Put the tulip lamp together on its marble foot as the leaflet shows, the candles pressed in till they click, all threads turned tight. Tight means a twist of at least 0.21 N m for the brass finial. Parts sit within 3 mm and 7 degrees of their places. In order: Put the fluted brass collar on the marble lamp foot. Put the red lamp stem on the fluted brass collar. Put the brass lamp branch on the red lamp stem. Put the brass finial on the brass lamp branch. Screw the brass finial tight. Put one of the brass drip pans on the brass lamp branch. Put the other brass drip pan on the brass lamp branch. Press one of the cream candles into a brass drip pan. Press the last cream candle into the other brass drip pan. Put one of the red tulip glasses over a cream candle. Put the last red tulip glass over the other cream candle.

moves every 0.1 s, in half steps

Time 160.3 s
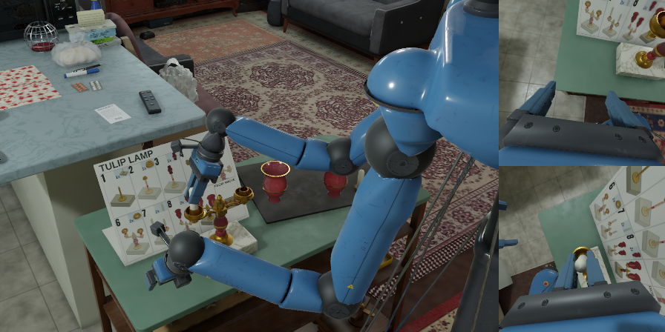C533 R464712529465593486461499592021e564678532 L455729475472582550586498550094e550701438

hold
hold
R501498502500500500521
hold
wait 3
R502504504
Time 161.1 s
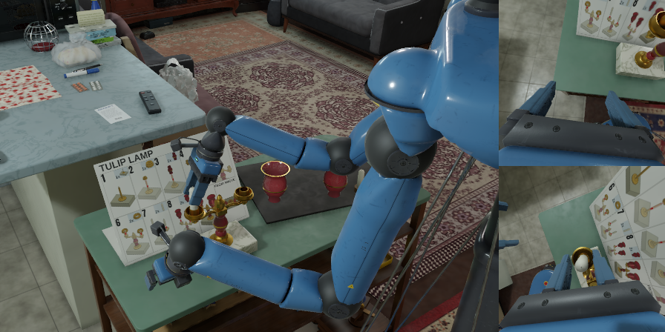C533 R464711529465593486461499592042e563678532 L455729475472582551586498550094e549700438

R500502504
R505484506
R510464508
R516450510
R522444514
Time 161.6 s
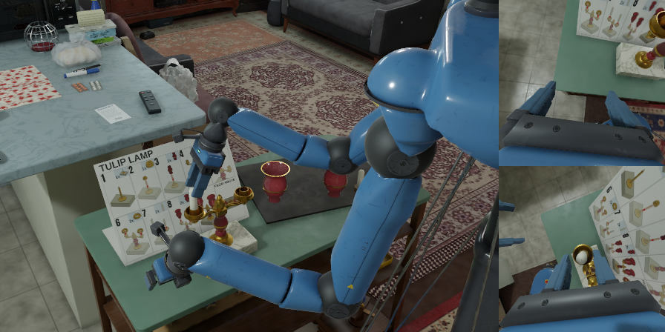C533 R466703530465593487461499592042e563677533 L455729475472582550586498550094e549700438

R542462529500502500500
R564488543499506503500
R578506554500508504500
R585512560500508504500
R588512561500508504500
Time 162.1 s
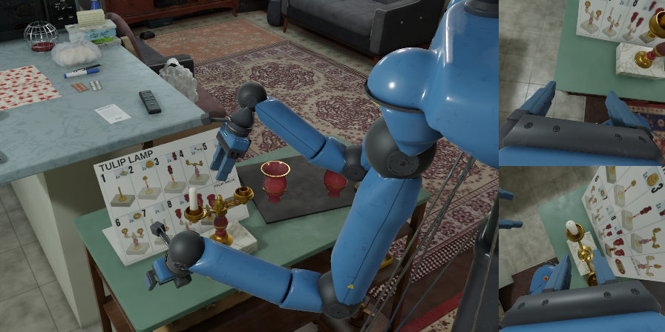C533 R484698540461591489466497594042e575687536 L455729475472582551586498550094e549700438

R589514560500510504500
R587514559500510504500
R588512561500510504500
R588510561500510504500
R589510560502510504500
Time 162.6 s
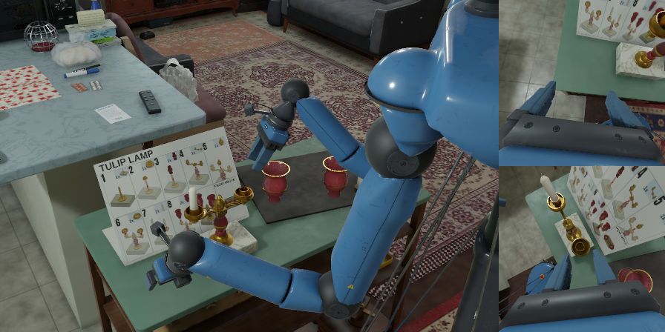C533 R508699556455589493475495597042e595696538 L455729475472582551586498550094e549700438

R589510560502510504500
R589508560503510505500
R589510560503512505500
R587510559502512504500
R588514561502512504500
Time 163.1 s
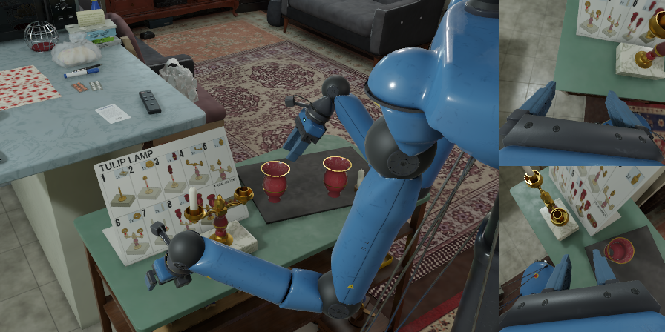C533 R533700571450586499485492599042e613701535 L455729475472582551586498550094e549700438

R588520561502510504500
R587526559499510503500
R586532557499510503500
R584538558500510500500
R582544557499510498500
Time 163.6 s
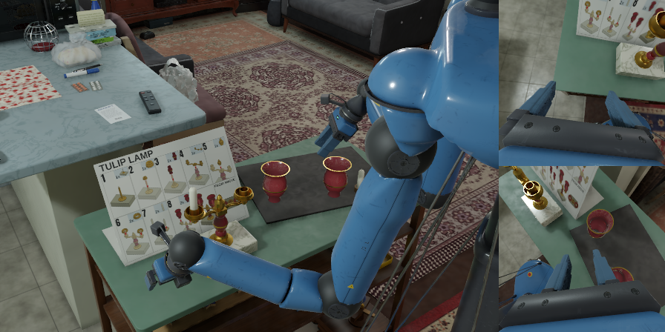C533 R557706585447584505495492600042e623702528 L455729475472582551586498550094e549700438

R580550558497510499500
R579554556497510499500
R575560553497510497500
R574564554494508496500
R574566554494508496500
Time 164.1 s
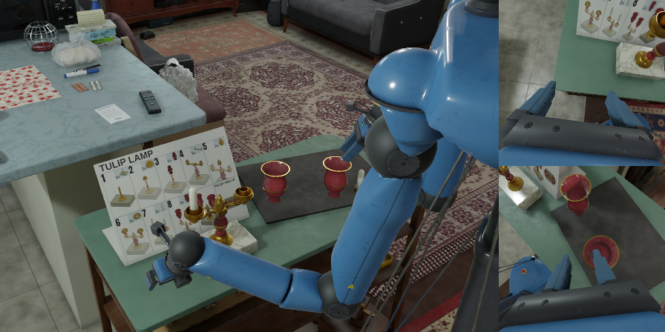C533 R579720599447585506504495600042e625702526 L455729475472582551586498550094e549700438

R573566552496508495500
R572566550496508495500
R569564550496508495500
R560554543497508497500
R545542534497506497500
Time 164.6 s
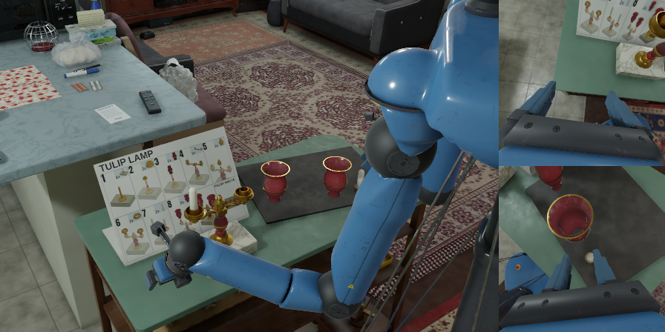C533 R598735611449586506511499599042e625702532 L455729475472582551586498550094e549700438

R524528520
R510514511
R503508505
hold
hold
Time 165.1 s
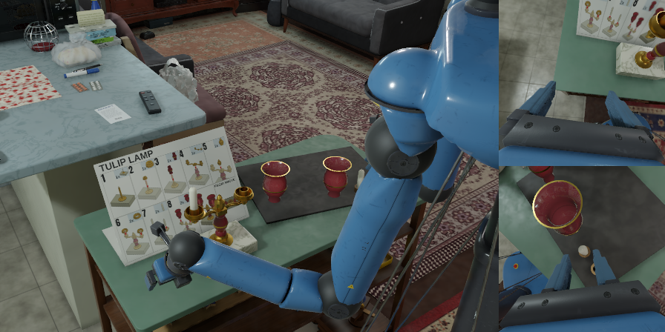C533 R602738613450587506512500599042e626702534 L455729475472582551586498550094e549700438

hold
hold
R492524506
R482544508
R477552508
R477554508
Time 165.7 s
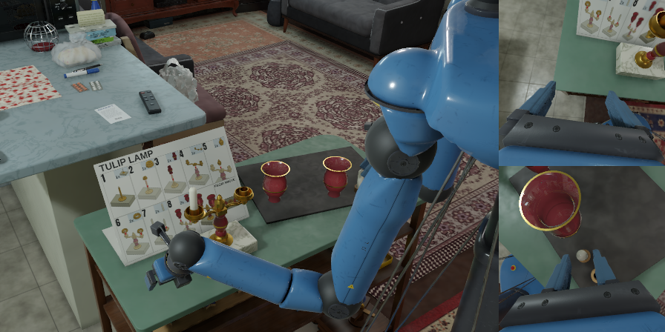C533 R598747614450587506512500599042e625702534 L455729475472582550586498550094e549700438

R481546507
R485534505
R491522504
hold
R499508503
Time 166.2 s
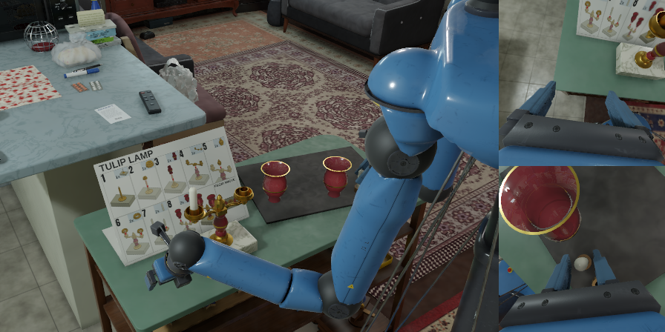C533 R595752615450587506512500599042e625702535 L455729475472582550586498550094e549700438

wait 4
R500504504500500500460
R500504504500500500460
R500504504500500500460
R499506503
R499506503500500500462
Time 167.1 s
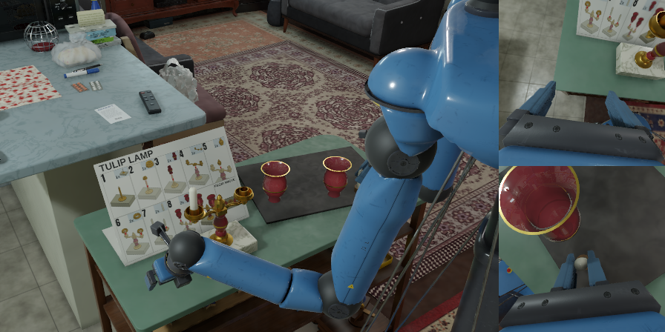C533 R595753615450587506512500599023e625702534 L455729475472582550586498550094e549700438

hold
hold
hold
R499496503
R499476503
R501460506502500499500
